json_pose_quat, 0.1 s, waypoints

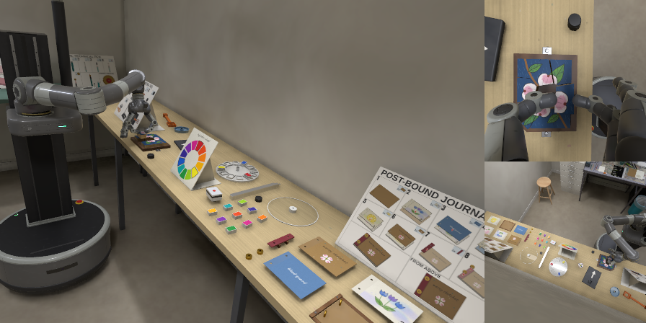R 217 448 68, 35 -2 -94, -1 -100 2, 25, tips 0 -26 158, 30 95 176, 0 23 160, -30 95 177. Base. Camera 1733 -55 625, -72 57 -40, 58 81 12
{"arm": {"position": [0.217, 0.448, 0.068], "rotation": [0.012, 0.984, -0.001, 0.177], "gripper": 0.025, "thumb": [0.000, -0.026, 0.158], "index": [0.030, 0.095, 0.176], "middle": [0.000, 0.023, 0.160], "ring": [-0.030, 0.095, 0.177]}, "base": [0.000, 0.000, 0.000]}

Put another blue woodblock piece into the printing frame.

{"arm": {"position": [0.216, 0.448, 0.060], "rotation": [0.015, 0.984, 0.000, 0.178], "gripper": 0.011, "thumb": [0.000, -0.014, 0.152], "middle": [0.000, 0.005, 0.151], "ring": [-0.030, 0.094, 0.177]}, "base": [-0.001, 0.000, 0.000]}
